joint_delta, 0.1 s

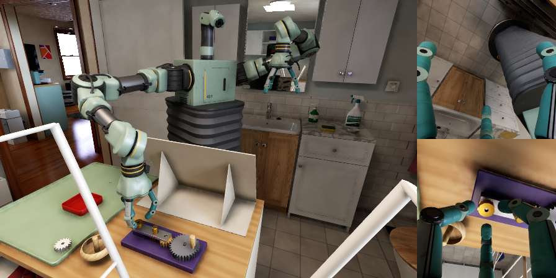R joints 83 80 -105 92 -115 80 155, 393 -544 78, 0 0 -100, 96 27 0, 39, tips 0 -27 147, 24 14 147, -24 14 147. L joints 119 36 -85 120 -99 120 -44, 359 134 406, 0 0 -100, 0 -100 0, 142, tips 0 82 147, 71 -41 147, -71 -41 147. Torso joints 475. Base. Camera 942 -725 526, -73 59 -34, 62 78 2

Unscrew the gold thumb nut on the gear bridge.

R479495499495504469528489t500505500i496498500m504498500 B500500500
